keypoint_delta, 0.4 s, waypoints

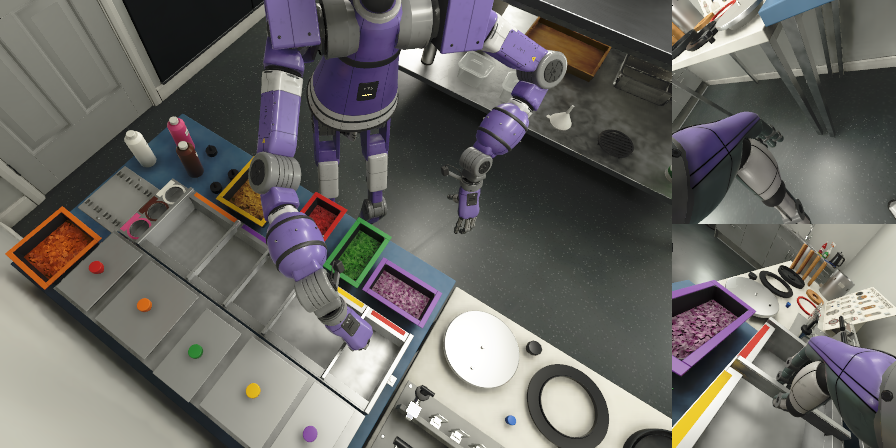R 68 962 189, -6 100 0, 83 5 -56, 2, tips 15 37 124, 24 54 125, 6 55 125, -10 43 56. L 427 1144 619, -5 97 24, -18 -25 95, 96, tips 15 12 123, 21 -106 124, 4 -106 125, -13 -107 122. Base. Camera 1894, 3 89 45, 100 -3 0

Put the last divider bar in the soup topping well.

R490506507513503490521499485t500499500i500501500m500501500r500500500 L500500500 B500500500
